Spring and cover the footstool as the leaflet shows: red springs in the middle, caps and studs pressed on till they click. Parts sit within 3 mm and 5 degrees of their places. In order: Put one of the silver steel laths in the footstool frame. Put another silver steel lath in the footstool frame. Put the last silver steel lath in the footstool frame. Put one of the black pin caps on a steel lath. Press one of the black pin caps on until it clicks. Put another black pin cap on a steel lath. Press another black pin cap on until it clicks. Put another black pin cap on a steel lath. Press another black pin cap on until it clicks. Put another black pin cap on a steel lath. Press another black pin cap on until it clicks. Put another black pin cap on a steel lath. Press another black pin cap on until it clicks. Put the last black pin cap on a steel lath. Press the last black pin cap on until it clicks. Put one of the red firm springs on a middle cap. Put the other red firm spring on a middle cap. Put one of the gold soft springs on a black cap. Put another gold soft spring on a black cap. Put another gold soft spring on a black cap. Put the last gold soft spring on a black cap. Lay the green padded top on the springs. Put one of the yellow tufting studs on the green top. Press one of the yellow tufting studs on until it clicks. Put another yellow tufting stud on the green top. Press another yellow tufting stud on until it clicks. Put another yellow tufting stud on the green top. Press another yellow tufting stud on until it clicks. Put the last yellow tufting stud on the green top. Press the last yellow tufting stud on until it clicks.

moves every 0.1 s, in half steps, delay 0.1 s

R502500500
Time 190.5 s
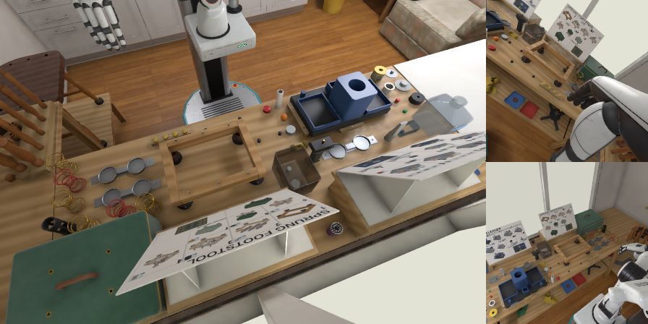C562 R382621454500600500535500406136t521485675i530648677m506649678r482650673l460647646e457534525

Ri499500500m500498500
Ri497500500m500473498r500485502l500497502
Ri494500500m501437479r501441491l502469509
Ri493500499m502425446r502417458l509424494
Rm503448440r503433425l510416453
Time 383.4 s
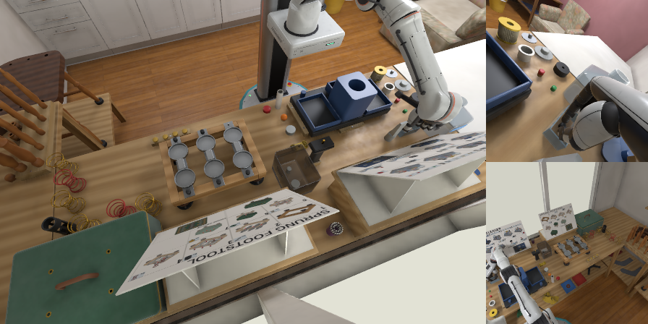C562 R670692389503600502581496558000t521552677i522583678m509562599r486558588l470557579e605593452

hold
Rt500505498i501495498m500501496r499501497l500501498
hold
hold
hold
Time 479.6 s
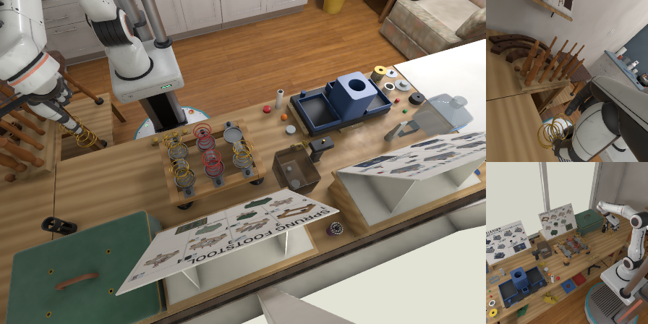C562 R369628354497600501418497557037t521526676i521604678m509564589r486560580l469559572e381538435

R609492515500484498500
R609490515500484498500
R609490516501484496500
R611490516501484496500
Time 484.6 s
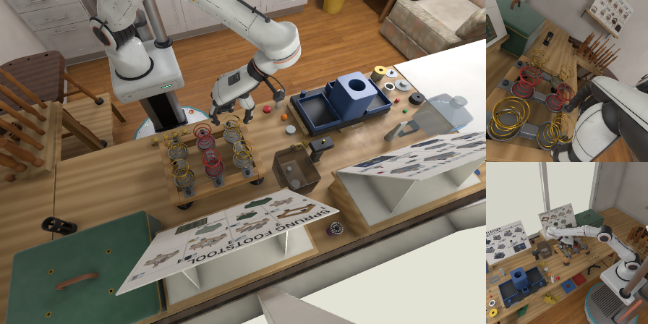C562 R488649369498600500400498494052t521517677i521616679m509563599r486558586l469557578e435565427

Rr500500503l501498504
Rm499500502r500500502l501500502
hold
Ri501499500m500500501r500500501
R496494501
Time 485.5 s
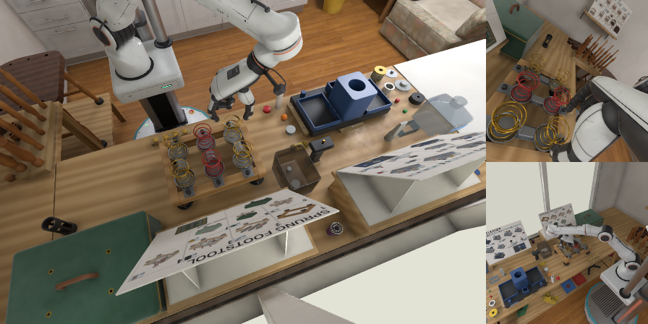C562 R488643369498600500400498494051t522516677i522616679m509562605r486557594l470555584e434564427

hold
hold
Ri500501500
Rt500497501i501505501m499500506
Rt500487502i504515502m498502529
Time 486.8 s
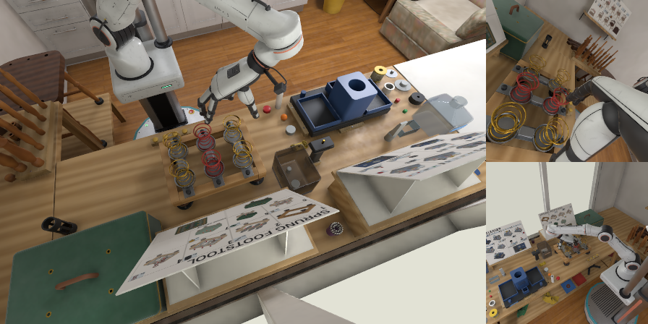C562 R488643369498600500400498494136t521484675i533645678m509648678r486557594l470555584e434564427

R459472452500476502500t500511501i501491499m500488500
R441474432500470502500t500512501m500488500
R433484422499466504500t500510500i500492499m500488500
R431492420497464505500t500510500i500489500m500488500
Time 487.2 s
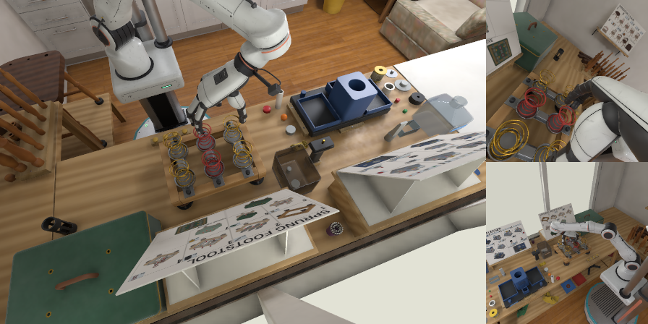C562 R478639357496600500403496475114t522498677i534634678m509632678r486557594l470555584e428559427

R432494418497464503500t500510499i500487500m500488500
R432496418495464503500t500510499i500487500m500488500
R430496417495464503500t500510500i500487500m500488500
R431496420495464503500t500512500i500488500m500488500
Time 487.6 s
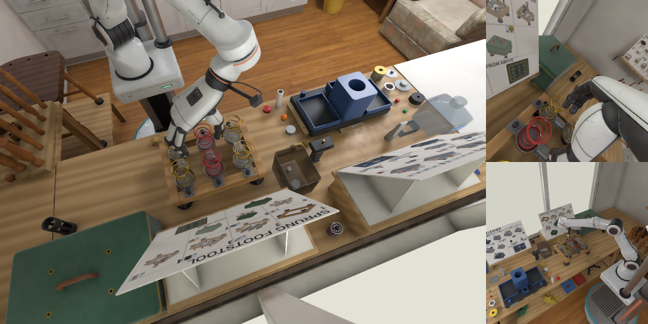C562 R464638339493600497414493449084t522511676i534617678m509615678r486557594l470555584e418553426

R430496417493464503500t500511500i500488500m500488500
R431498420493464503500t500510500i500489500m500495500
R430498419493464503500t500510500i500495500m500495500
R430498419493464503500t500504500i499500500m500499500
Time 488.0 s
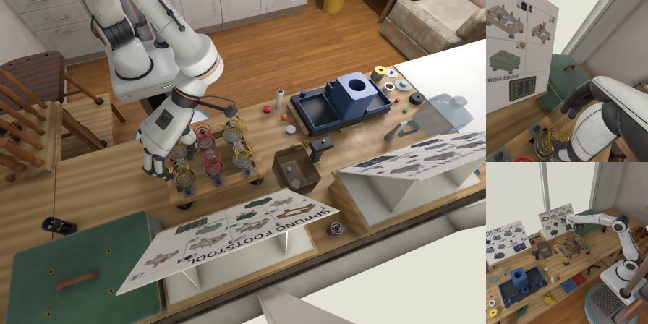C562 R449638320492599493432489427057t522525677i534602678m509603678r486557594l470555584e408548426

R430498419492464500500t500507499i499495499m500493498r500500499l500500499
R428498417492464500500t500501500i500498500m500498500r499500500l500500501
R428496417492464500500i500501500m500500501l500500501
R430496417492464500500t501514498i500495499m500495499r500501498l500500498
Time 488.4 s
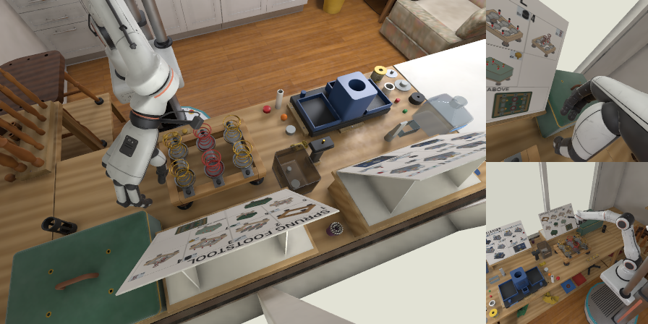C562 R434638301493599488455486412047t522530676i533599678m509599677r486557593l470555585e399545424

R430498419492464498500t500501500i500500501m500501500r501500500l501500500
R430498417492464498500t500505499i500498500m500498499r501500500l501500500
R431498420492466498500t499495501i500503501m500504501r500500501
R438498429492470498500
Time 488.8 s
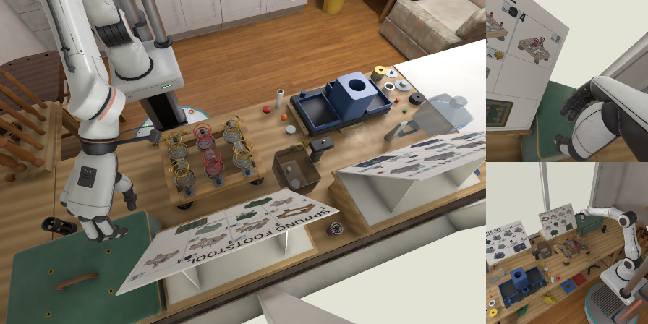C562 R420638283496599484482483403040t522536676i533598678m509598677r486557593l470555584e392546419

R444496439492474498500
R451496444492476498500
R456498449495478497500
R459498452495482497500
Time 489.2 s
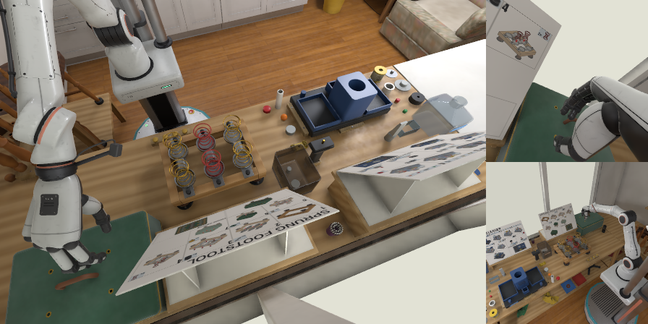C562 R409638269500598480502480402046t521533676i533600678m509600678r486557593l470555584e386549411

R459498454494482499500
R461500455494482499500
R461502455497482497500
R459502454497480497500
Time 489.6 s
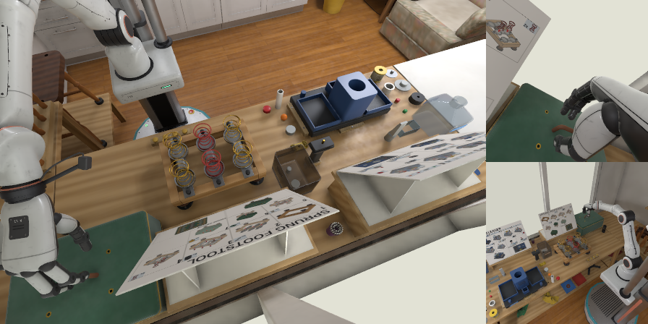C562 R400638258503598478516478404046t521533676i533600678m509600678r486557593l470555584e381555404

R461504453495478497500
R465510455495480497500
R471512465495484497500
R485508483
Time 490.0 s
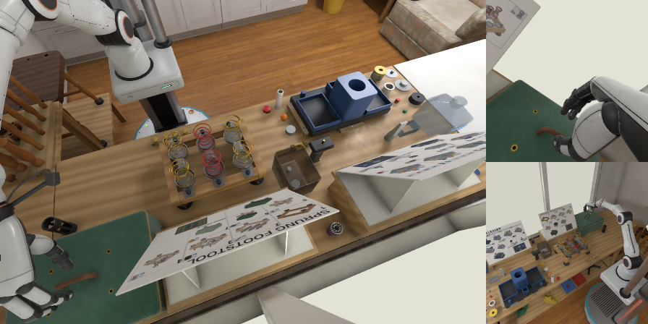C562 R393640249506597478529477407046t521533676i533600678m509600678r486557593l470555584e375564394

R497500497498498498500
hold
hold
hold
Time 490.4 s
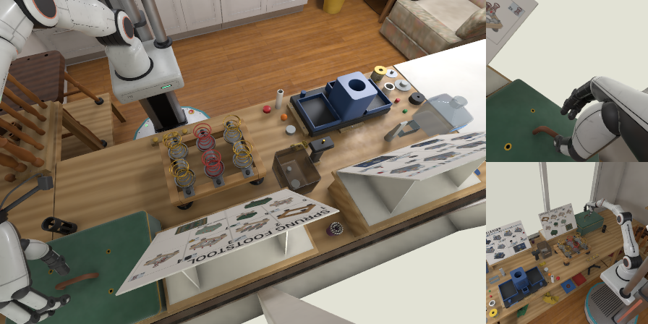C562 R391641247508597477532476409046t521533676i533600678m509600678r486557593l470555584e374567392

hold
R502498502
hold
R502498502
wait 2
R500512510
R499526516500502500500
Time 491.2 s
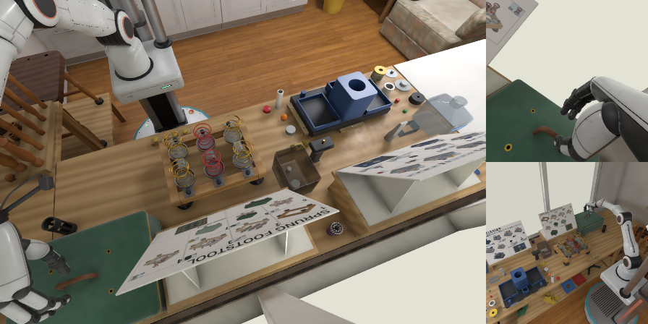C562 R392641247508597477532475409046t521533676i533600678m509600678r486557593l470555584e374567392

R497530514
R499524506
R500518502
R500512502
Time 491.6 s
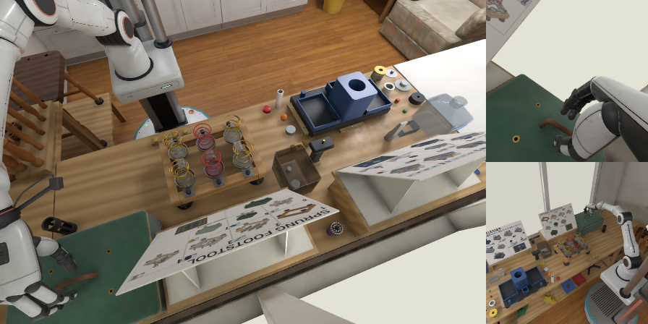C562 R391647249508597477531475408046t521533676i533600678m509600678r486557593l470555584e374566392

hold
R500500502
hold
hold
Rt500503500i500496500m500497500
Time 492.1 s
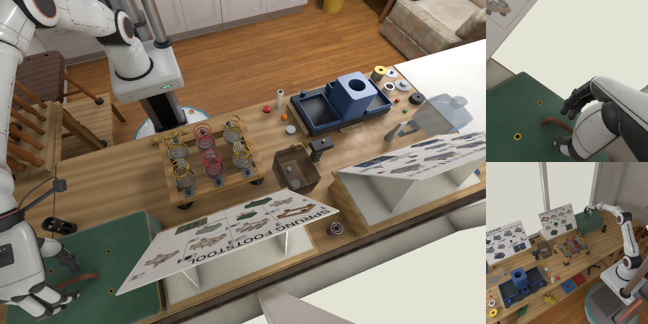C562 R391649249508597477531476408046t521533676i533600678m509600678r486557593l470555584e374567392

Rt500505500i500494500m500495500
Ri500494500m500495500
Rt500504500i500494500m500495500
Rt500503500i500494500m500495500
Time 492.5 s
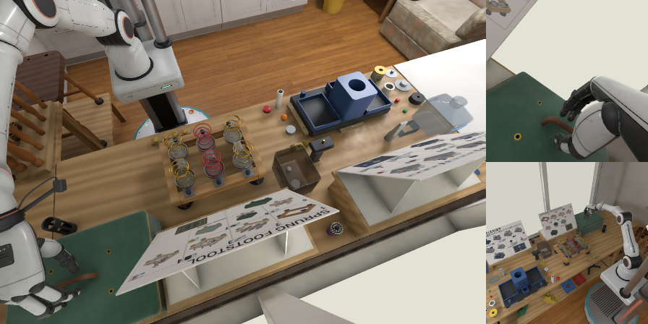C562 R391649249508597477531475408035t521538676i533594678m509595678r486557593l470555584e374567392

Rt500503500i500494499m500495500
Rt500503500i500493499m500495500
Rt500504500m500495500
Rt500504500i500496500m500495500
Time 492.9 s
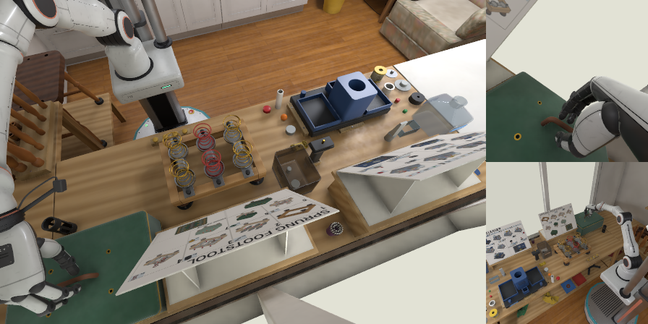C562 R391649249508597477531475408026t522541676i533586678m509589678r486557593l470555584e374567392

Rt500504500i500496500m500495500
Rt500504500m500495500
Rt500504500i500496500m500495500
Rt499504500i500496500m500495500
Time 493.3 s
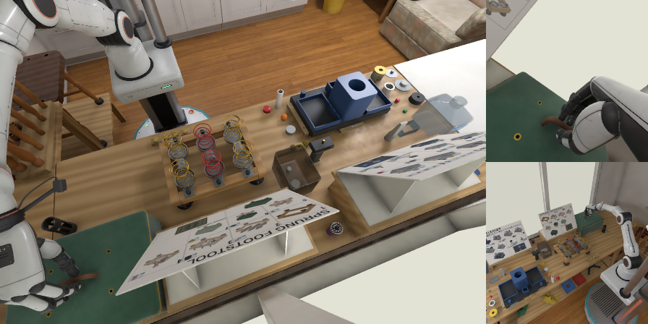C562 R391649249508597477531475408015t522546676i533581678m509583678r486557593l470555584e374567392

Rt499504500i500501500m500494500
Rt500501500m500500499
Rt501514496i499492498m499493496r500500498l500500499
Rt503528489i497484495m499486492r500500496l500500496
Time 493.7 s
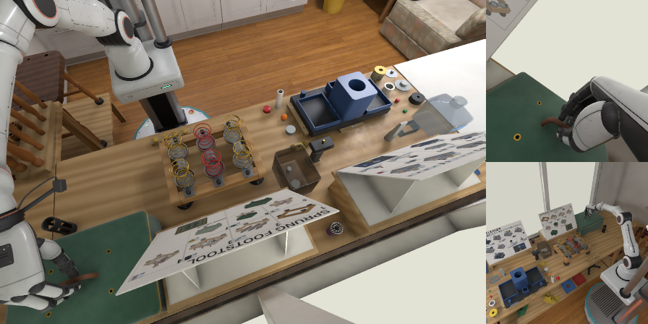C562 R391649249508597477531475408010t521549677i534581678m509580678r486557593l470555584e374567392

Rt505538483i496480492m499480490r500500496l501500496
R499494504r500500496l501501496
R501482504t504537484i496480492m497480490r500500496l501501496
R502466502r500501496
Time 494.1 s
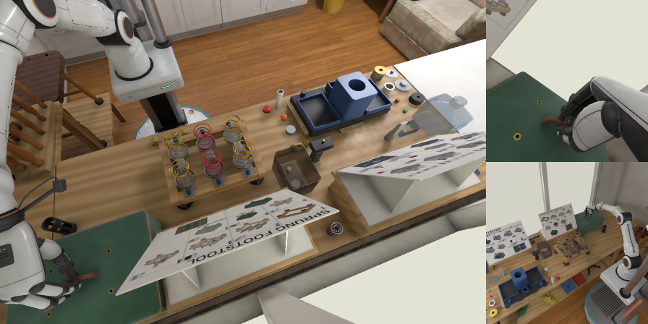C562 R391649249508597477531476408005t522552676i534578678m511579678r486557588l470556579e374566392

R500438502498500500500r500501496l500501497
R498420502t505538483r499501496l500501497
R499410504
R499414504r499501497l500501497
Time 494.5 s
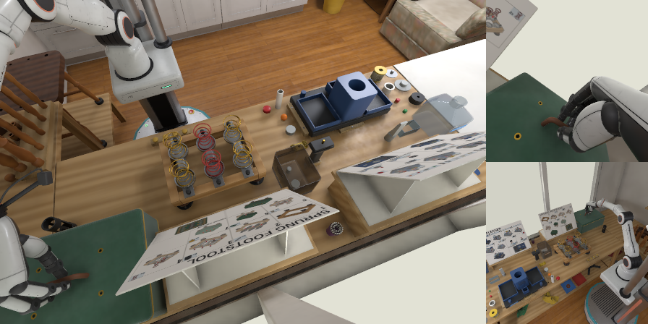C562 R391637249508597476531475408005t521551676i534578678m506577678r486558583l470558575e374564394

R499416506
R496420507r500502498l500501498
R495420513
R493420521
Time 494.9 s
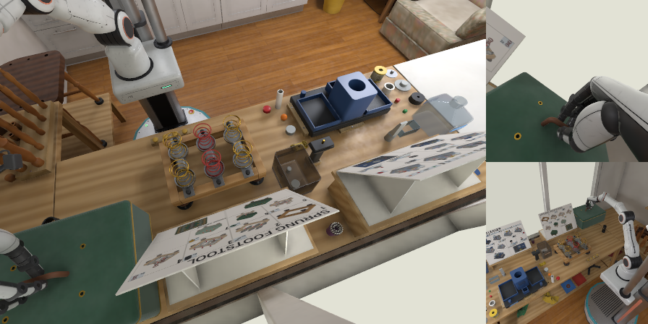C562 R391620250508597476531475408005t521551676i534578678m506577678r486559580l469559572e374561397

R492424529i495480491m501482490r500502499
R488430536
R486436546
R483442551
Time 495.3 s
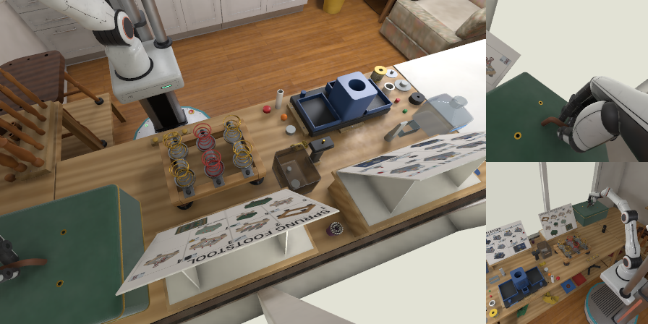C562 R389607255508597476531475408005t521551676i532578678m508578678r486561579l469559572e373556403

R481450559
R480462565
R476470571
R476478573
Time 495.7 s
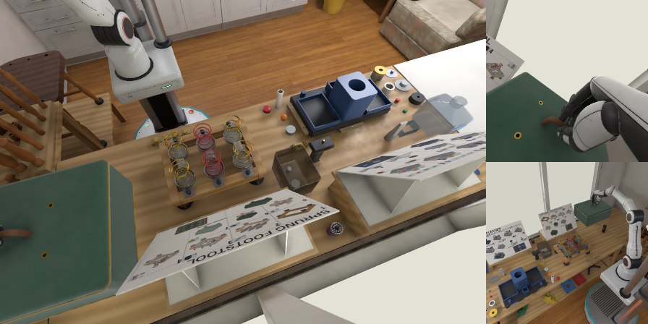C562 R384597269508597475531474408005t521551676i532578678m508578678r486561579l469559572e372547415

R478484573
R478490573
R482492574
R486492575
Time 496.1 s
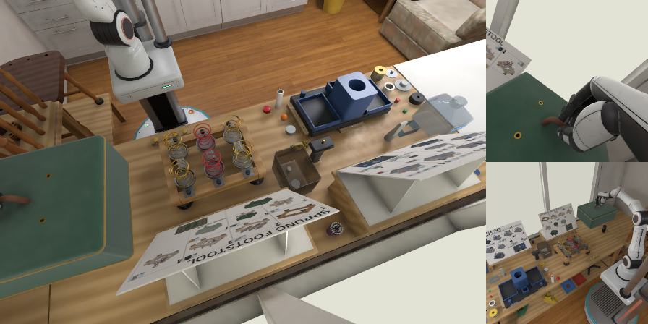C562 R379594285508597475531474409005t521551676i532578678m508577678r486561579l469559572e372540430

R491492578
R500494578
R512494576t504538483m500482491
R521494572
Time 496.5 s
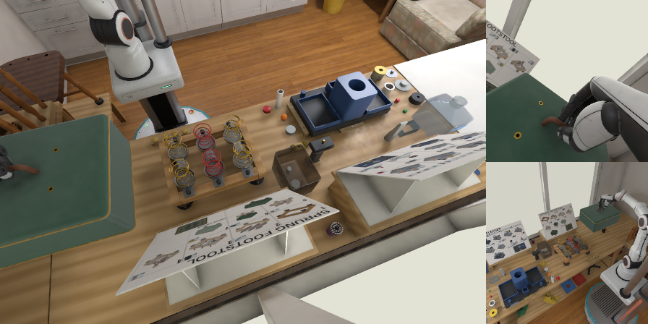C562 R378594301508597475531474409005t521551676i532578678m508577678r486561579l469559572e373535445

R532492568
R542492562
R553494557
R559494550
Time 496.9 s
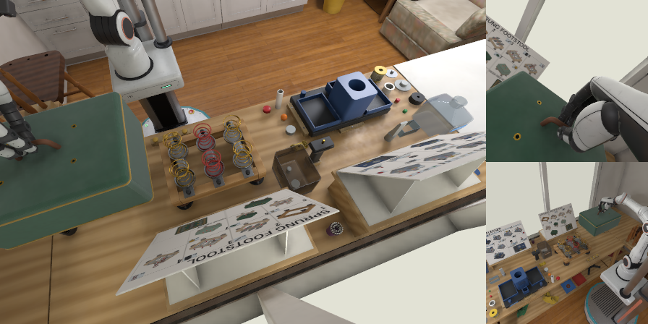C562 R385594315508597475531474408005t521551676i532578678m511578678r486561579l469559572e376534460

R563494540
R566494537
R568494533
R569492529
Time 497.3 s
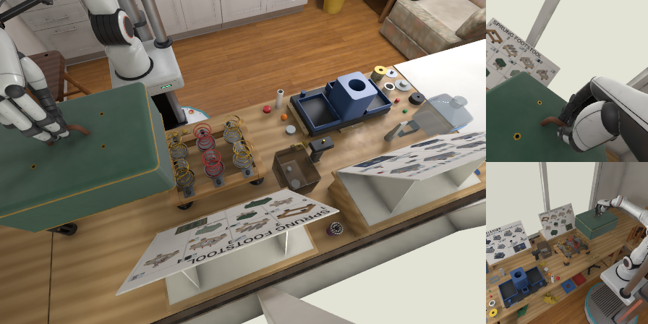C562 R400594324508597476531475408005t522551676i532578678m511578678r486561579l469559572e376535470

R568492525
R568492525
R570492527
R572492528
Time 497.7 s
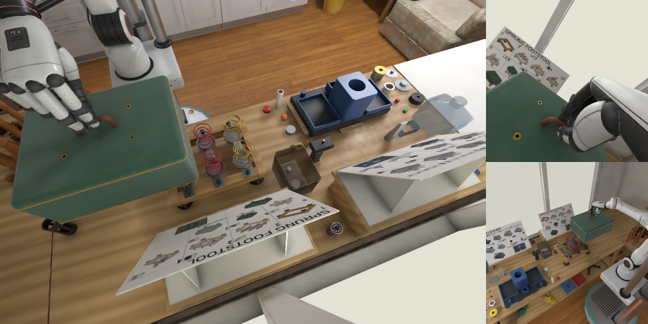C562 R415593329508597476531475408005t522551676i532578678m511578678r486561579l469559572e373535474

R570494525
R568494525
R568494527
R570494527
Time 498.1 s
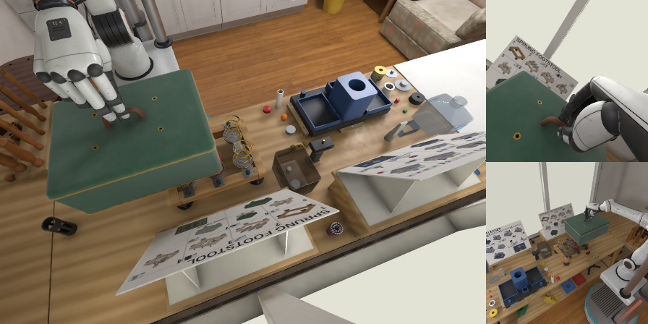C562 R431593335508597476531475408005t522551676i532578678m511578678r486561579l469559572e371535474

R568498525
R568502525
R568506527
R566510527
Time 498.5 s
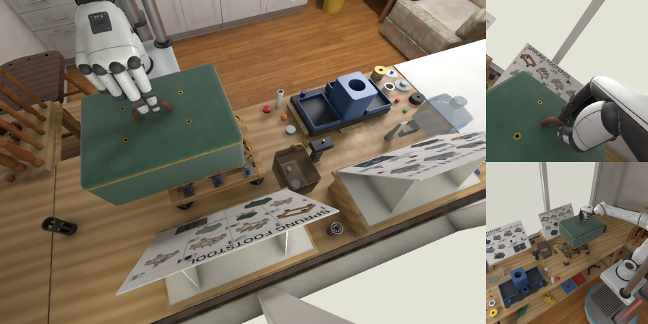C562 R447594340508597476531475408005t522551676i532578678m511578678r486561579l469559572e369535471

R562520524m496481489
R558528523
R551540521
R545550518500498500500m501482490
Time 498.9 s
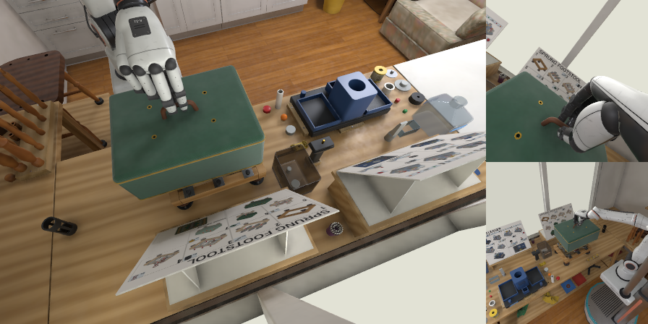C562 R461600345508597476531475408005t521551676i532578678m506577678r486561579l469559572e371534466

R534556513
R522560511
R510556508
R503550505
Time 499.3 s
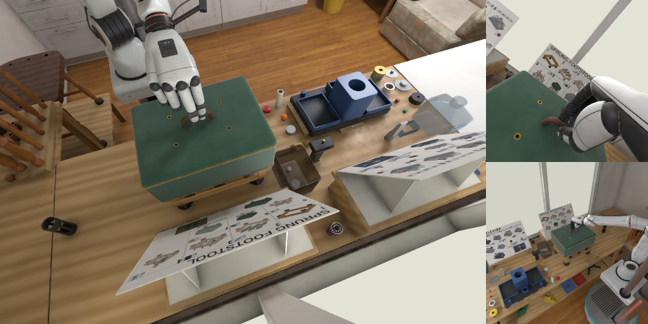C562 R468614348508597476532475408005t521551676i532578678m510578678r486561579l469559572e375534461

R500524502
R497504503
R495492503
hold
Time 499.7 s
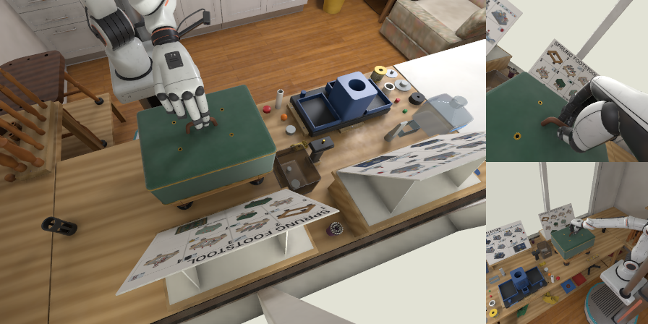C562 R469620348508597476532475408005t521551676i532578678m510578678r486561579l469559572e377534459

hold
R498492498503500503500
R499492494505498503500
hold
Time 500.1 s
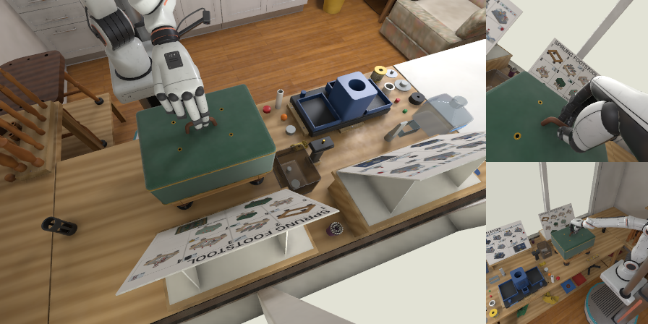C562 R469620348507597477532476408005t521551676i532578678m510578678r486561579l469559572e377534459

hold
hold
Ri498481492m497481490
hold
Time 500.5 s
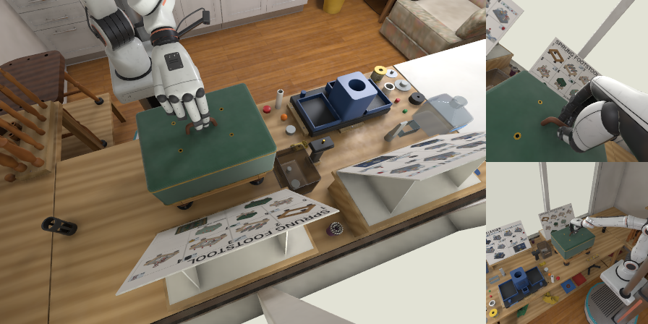C562 R469620347507598479533478408005t521551676i532578678m510578678r486561579l469559572e378534458

R496494501
R494494501
Ri495483493m499482490
hold
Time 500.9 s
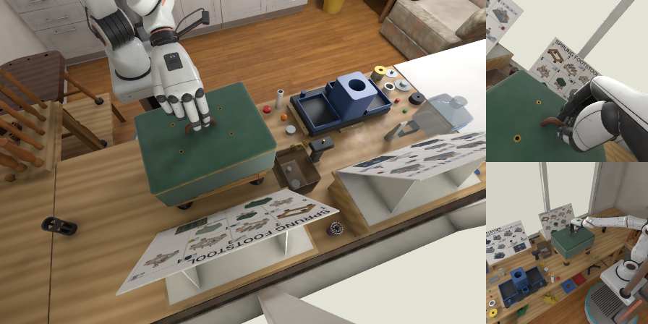C562 R468620347507598479533478408005t521551676i535577678m508578678r486561579l469559572e378534458

hold
R497496503500502502500i496481492
R499500504500504502500
R501504504500504502500
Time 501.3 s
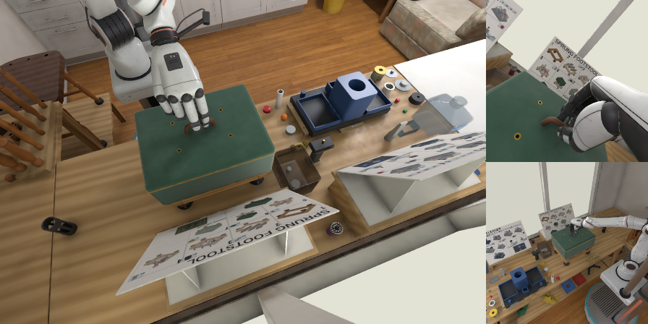C562 R468620347506598479532478408006t521551676i534578678m508578678r486561579l469559572e378534458

R500506502499504504500
R498504502499504504500
R500504502500504502500
R499504504
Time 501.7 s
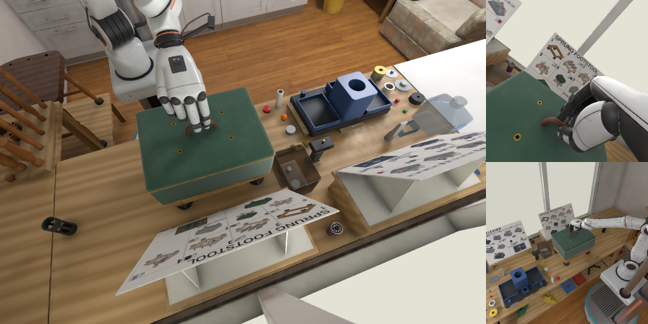C562 R468622347503598478529478407005t521551676i534578678m508578678r486561579l469559572e380534457

R497506503
R498504502
R498504502
R498504502
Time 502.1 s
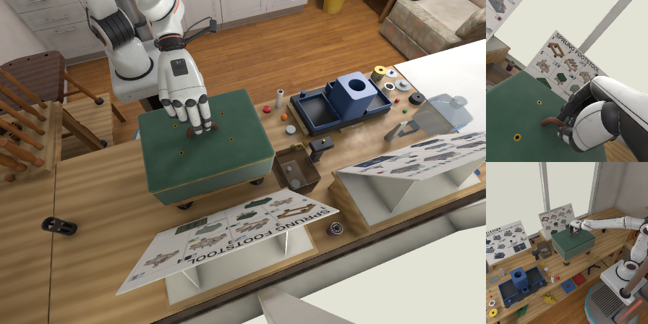C562 R469625347503598478529478407005t521551676i534577678m508578678r486561579l469559572e380534456

R496504501
R496502501
R498504502
R498504502
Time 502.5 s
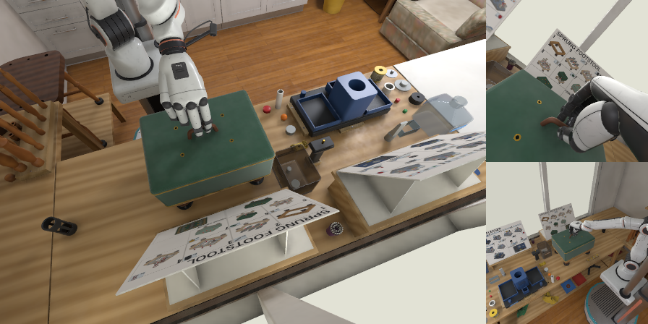C562 R469627347503598478529478407005t521551676i534577678m508578678r486561579l469559572e381534456

R497504503
R497504503
R498504502
R498504502
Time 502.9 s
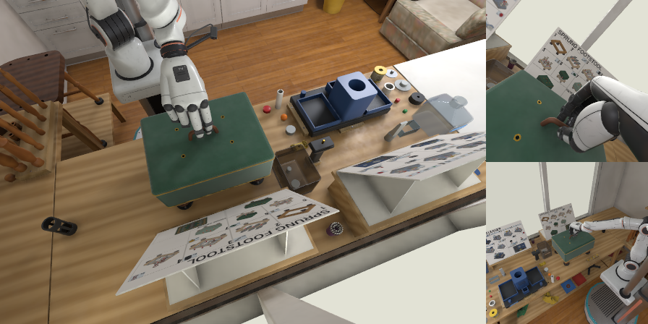C562 R469629347503598478529478407005t521551676i534577678m508578678r486561579l469559572e382534455

R498504502
R498504502
R498504502
R496506501
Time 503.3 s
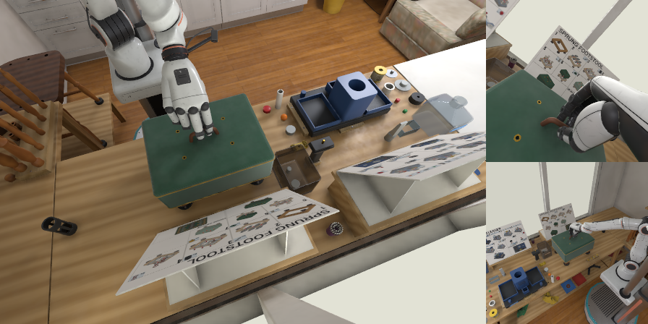C562 R469631347503598478529478407005t521551676i534577678m508578678r486561579l469559572e382535454

R498494502
hold
R498494500
hold
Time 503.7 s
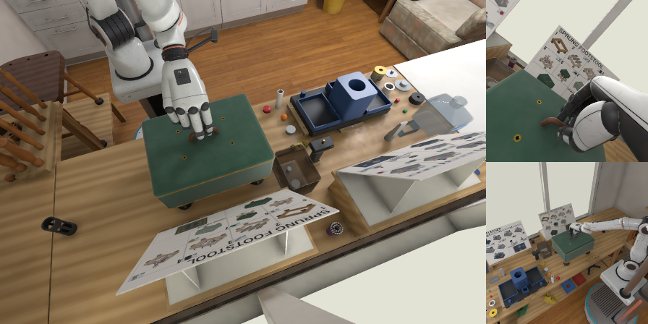C562 R469631347503598478529478407005t521551676i534577678m508578678r486561579l469559572e382535455

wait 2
R496496499t505538483i495481491
R496500499
R496502501
R498502502
R498502502
